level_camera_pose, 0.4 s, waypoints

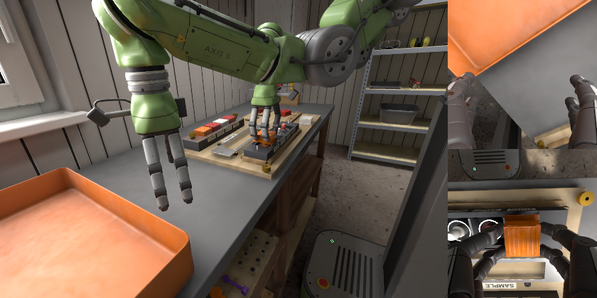R 117 219 599, 1 100 0, -56 1 -83, 44, tips 19 -30 146, 18 30 146, -18 30 146, -18 -30 146. L -113 186 318, 0 100 0, -38 0 92, 126, tips 18 74 147, 18 -74 147, -18 -74 147, -18 74 147. Base. Camera 1152, -2 40 92, 100 6 0
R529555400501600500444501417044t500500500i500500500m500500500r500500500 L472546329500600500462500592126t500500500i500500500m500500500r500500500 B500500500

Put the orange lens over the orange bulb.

R529556400500600499444500417029t500511497i500484496m500483496r500517496 L472546330
